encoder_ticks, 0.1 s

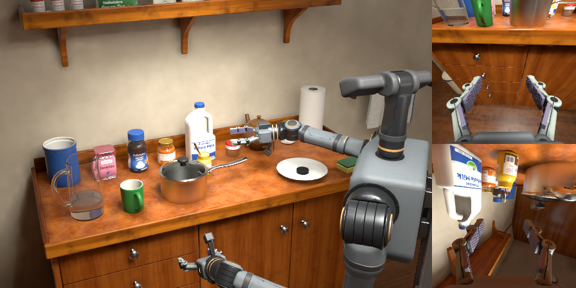R joints 9 62 79 133 -33 -78, 648 -474 160, 92 37 -11, -38 92 -8, 80. L joints -3 -8 105 45 -52 124, 572 45 -28, 72 -60 -35, -64 -77 0, 88. Torso joints 669. Camera 4 1212 925, 36 -84 -40, -92 -39 -1
2153,2753,2950,3563,1670,1162,80,2014,1960,3241,2558,1456,3461,88,669

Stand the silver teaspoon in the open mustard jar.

done
